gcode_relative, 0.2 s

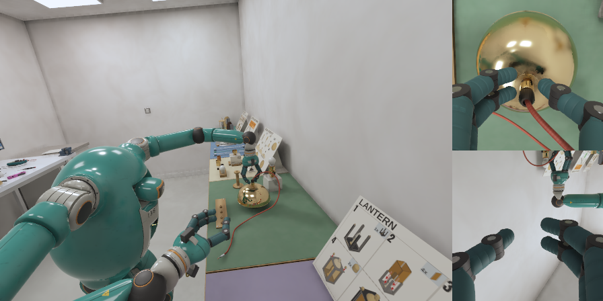R 421 -264 298, 57 82 -1, -82 57 1, 28, tips 0 -23 146, 12 22 147, -12 22 147. L 590 253 147, 0 0 -100, 98 19 0, 22, tips 0 20 145, 12 -19 146, -12 -19 146. Base. Camera 453 -738 643, 1 95 -30, 99 -5 -10

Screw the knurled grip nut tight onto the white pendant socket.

T1 G91 G1 X0.0 Y0.0 Z0.0 A0.0 B0.0 C0.0 S28.2
T2 G91 G1 X1.8 Y-8.6 Z-7.2 A0.0 B-0.4 C5.7 S24.5
T2 M100 (thumb) 0.0 1.5 1.1
T2 M100 (index) 0.0 -1.4 1.1
T2 M100 (middle) 0.0 -1.4 0.8
